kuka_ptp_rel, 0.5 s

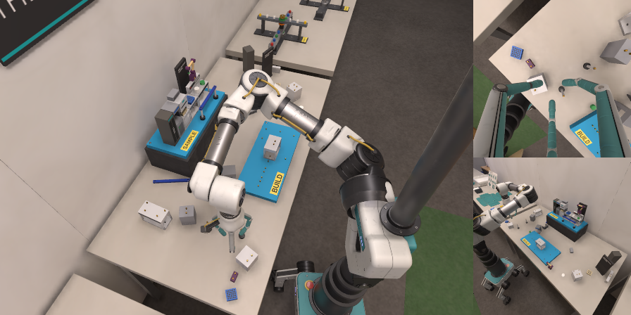R joints 118 33 -103 112 -74 84 -19, 428 -39 137, 1 -1 -100, 8 -100 1, 49, tips 0 -29 199, 27 15 199, -27 16 199. Torso joints 275. Base. Camera 361 345 1084, 6 -60 -80, -100 -6 -3

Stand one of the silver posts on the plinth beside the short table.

PTP_REL {A1 -1.27, A2 8.61, A3 -3.21, A4 6.91, A5 -4.14, A6 -2.20, A7 0.05}
GRIP(26.0)
SET_thumb({thumb_x 0.0, thumb_y 9.1, thumb_z -1.0})
SET_index({index_x -8.9, index_y -4.7, index_z -1.0})
SET_middle({middle_x 8.2, middle_y -5.1, middle_z -1.0})
SET_torso({t1 -1.2})
SET_base({forward 0.0, left -0.4, turn_left 0.00})
